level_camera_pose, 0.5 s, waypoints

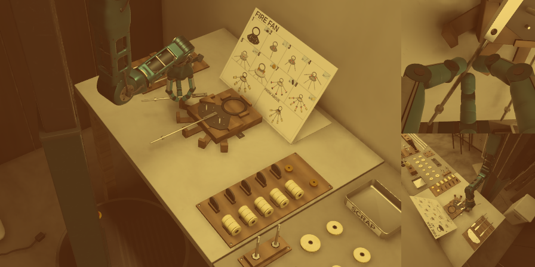R -54 1246 1406, 1 99 -11, 17 -11 -98, 10, tips 0 -11 152, 12 7 153, -13 7 153. Base. Camera 1324, 1 71 70, 100 -1 0
R486812602501599489517489402010t500500500i500500500m500500500 B500500500

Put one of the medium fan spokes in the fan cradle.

R493814591501599488510488401000t500508496i496498498m503498498
